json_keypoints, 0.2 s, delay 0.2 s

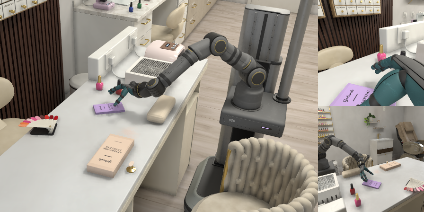R 378 -552 60, 42 -67 -61, -81 -58 9, 81, tips 13 -12 103, 18 90 104, 4 91 105. Camera 1766 65 906, -83 -24 -50, -32 95 7
{"arm": {"points": [328.1, -471.1, 132.9, 418.8, -522.6, 55.2, 337.3, -581.0, 64.0], "thumb": [12.6, -12.3, 102.5], "index": [17.6, 90.2, 103.8], "middle": [3.6, 90.8, 104.9]}}

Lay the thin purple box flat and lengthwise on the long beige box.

{"arm": {"points": [331.5, -477.9, 123.2, 421.7, -529.5, 45.0, 340.3, -587.9, 54.2], "thumb": [12.7, -11.7, 102.6], "index": [17.6, 90.9, 103.5], "middle": [3.6, 91.0, 104.9]}}
